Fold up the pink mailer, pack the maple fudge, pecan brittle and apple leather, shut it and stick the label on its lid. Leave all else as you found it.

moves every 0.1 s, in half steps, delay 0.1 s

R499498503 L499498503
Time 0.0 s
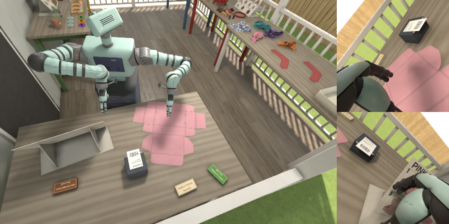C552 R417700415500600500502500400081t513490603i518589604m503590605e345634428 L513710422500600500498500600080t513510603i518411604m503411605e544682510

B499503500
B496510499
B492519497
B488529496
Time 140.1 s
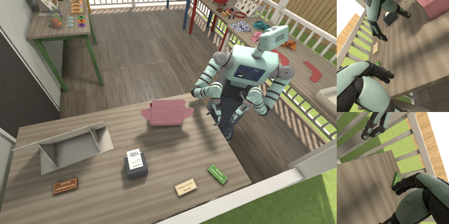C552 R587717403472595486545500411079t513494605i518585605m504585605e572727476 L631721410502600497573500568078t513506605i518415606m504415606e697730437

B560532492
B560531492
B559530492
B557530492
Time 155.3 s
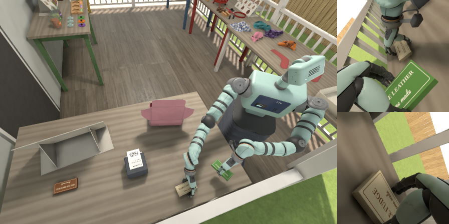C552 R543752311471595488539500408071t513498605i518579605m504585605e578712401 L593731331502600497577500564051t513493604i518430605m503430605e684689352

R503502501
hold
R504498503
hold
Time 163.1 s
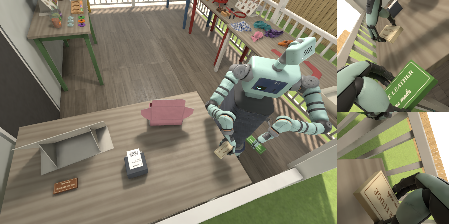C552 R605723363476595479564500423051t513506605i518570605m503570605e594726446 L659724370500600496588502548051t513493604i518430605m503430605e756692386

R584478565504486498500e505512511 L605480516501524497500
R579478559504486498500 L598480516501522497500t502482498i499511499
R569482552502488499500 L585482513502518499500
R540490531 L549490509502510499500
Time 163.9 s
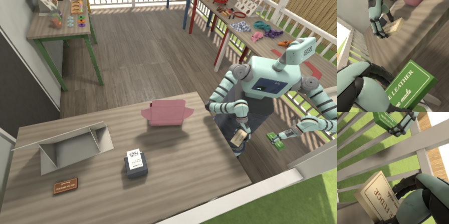C552 R626719379478595477573500431051t513506605i518570605m503570605e594727448 L685720374501600497595500530051t514493604i517429605m503430605e779689391

hold
L502498504t500482498m501507499
hold
hold
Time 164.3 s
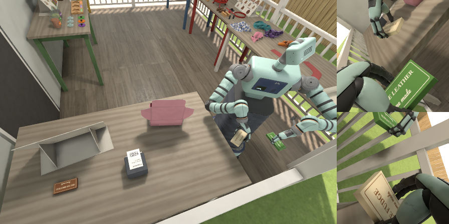C552 R627718379478595477573500432051t513506605i518570605m503570605e594727448 L686720374501600497595500530051t513493604i517429605m503430605e779689391

hold
B495497501
B487491502
B479484503
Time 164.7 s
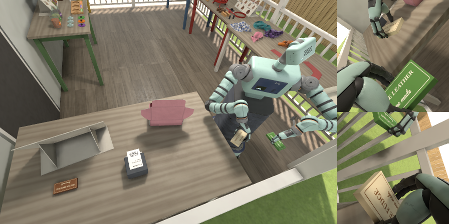C552 R627719379478595478573500432051t513506605i518570605m503570605e594727449 L686720374501600497595500530051t513493604i517430605m504430605e779689392

B471478505
B463473507
B457469507
B453465508
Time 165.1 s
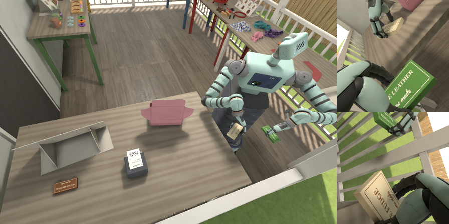C552 R621719395479595477574500433051t513506605i518570605m503570605e586727467 L680720391501600497595500532051t513493604i517430605m504430605e772689414

B450463509
B448461509
B449462508
B450463508
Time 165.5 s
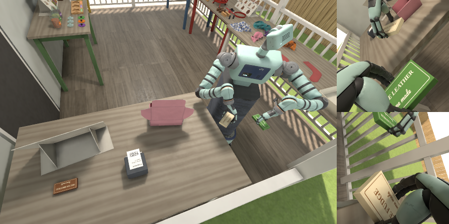C552 R612718419480595476576500435051t513506605i518570605m503570605e575727490 L671719417501600497594500534051t513493604i517430605m504430605e763689442

B453465508
Lt499482498i500511499 B458469508
B465474506
B472479505
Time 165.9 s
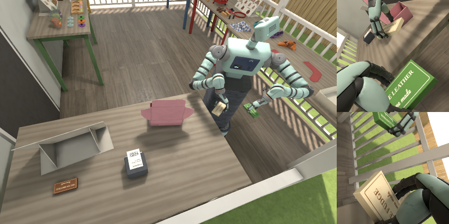C552 R604718440480595476578500437051t513506605i518570605m503570605e566727509 L663719440501600497593500537051t513493604i518430605m504430605e754689465

B479485504
B488492502
B496496500
B498493501
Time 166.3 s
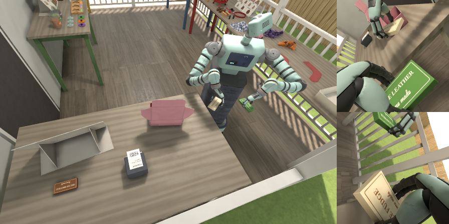C552 R600718448481595475578500438051t513506605i518570605m503570605e563727515 L660719448501600497593500537051t512493604i518430605m504430605e752689472

B495484502
B491475503
Lt502482498m499507499 B488467504
B486459505
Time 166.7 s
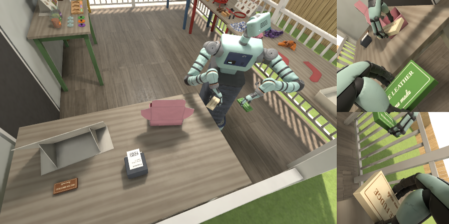C552 R596719450480595476578501438051t513506605i518570605m503570605e557727517 L655720450501600497592500538051t512493604i518430605m504430605e746689476

B483452507
B481447507
B480442507
B479439508
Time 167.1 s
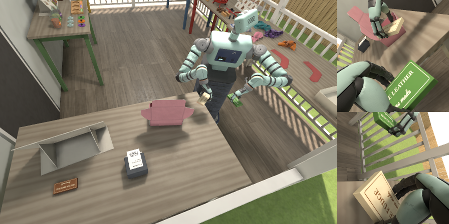C552 R575718461481595475580500440051t513506605i518570605m503570605e532727528 L635720463501600497592500540051t513493604i518430605m503430605e722689492

B478438508
B478438508
B479440508
B479442508
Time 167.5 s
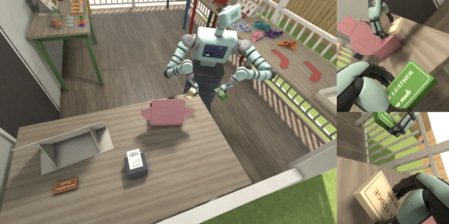C552 R554718471482595475581500441051t513506605i518570605m503570605e514727536 L614719474501600497591500542051t513493604i518430605m503430605e704689503

B481446507
B483452506
B485458505
B488466505
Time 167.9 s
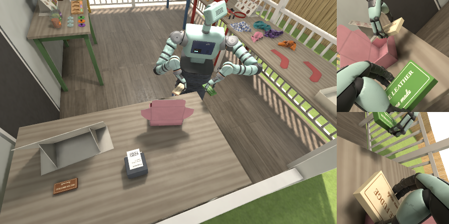C552 R532719482482595474582500443051t513506605i518570605m503570605e488727547 L591719486502600497590500544051t513493604i518430605m503430605e679689519

B491475504
B494483502
B497492501
B501495501
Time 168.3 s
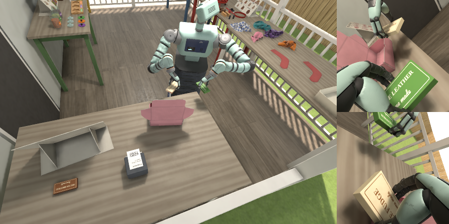C552 R523719486483595474583500444051t513506605i518570605m503570605e481727549 L583720490502600497589500545051t513493604i518430605m503430605e672689523

B506490501
B510481503
B515472505
B519464506
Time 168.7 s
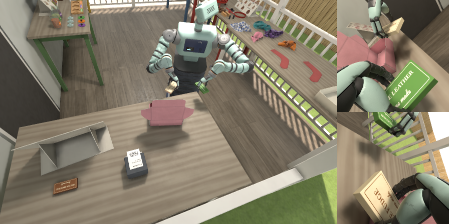C552 R520718483482595474583501445051t513506605i518570605m503570605e476727547 L580720488501600497589501546051t513493604i518430605m503430605e668689521

B522458506
B525453507
B528448509
B530444509
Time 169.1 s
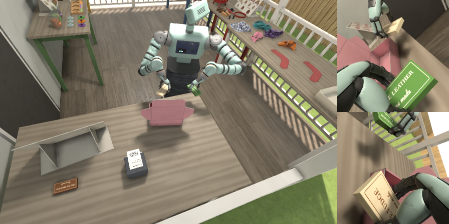C552 R501718472483595474585500447051t513506605i518570605m503570605e452727533 L560720479501600497588500548051t513493604i518430605m503430605e645689512

B531442509
B531441509
B531442509
B529445509
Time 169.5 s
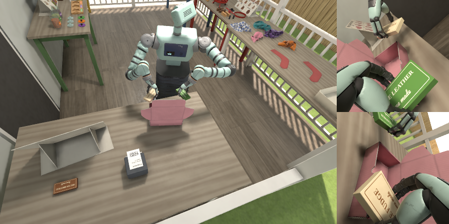C552 R480719460484595473586500449051t513506605i518570605m503570605e434727521 L539720468501600497587500550051t513493604i518430605m503430605e627689505

B527448509
B525453508
B522459506
B518466505
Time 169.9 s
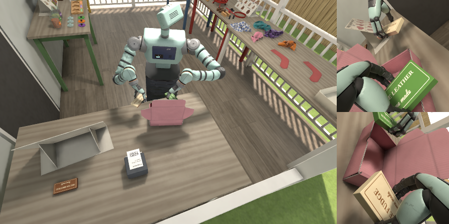C552 R458719445485595473587500451051t513506605i518570605m503570605e408727504 L516720455502600497585500552051t513493604i518430605m503430605e601689493

B513474504
B509483503
B505491501
hold
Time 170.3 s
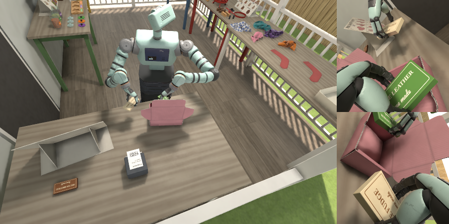C552 R449719439485595473588500452051t513506605i518570605m503570605e401727499 L508720450502600497585500553051t513493604i518430605m503430605e594689490

hold
hold
hold
L502498499500502500500
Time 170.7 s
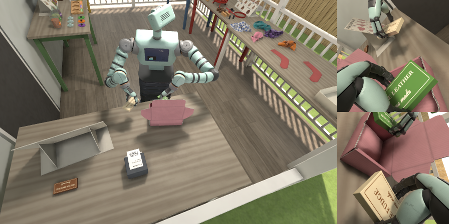C552 R449718439485595473588500452051t513506605i518570605m503570605e400727498 L508720449502600497585500553051t513493604i518430605m503430605e594689490

L516500492500516500500
L529504483500528500500
L536504477500534500500
L537504475499536498500
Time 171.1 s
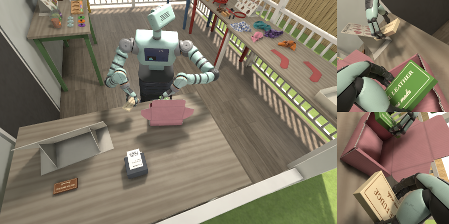C552 R449718439485595473588500452051t513506605i518570605m503570605e400727498 L511720447501600497590500543051t513493604i518430605m503430605e595690491

L535506476499534498500
L534512478500532500500
L528528484500528500500
L519542488500520500500
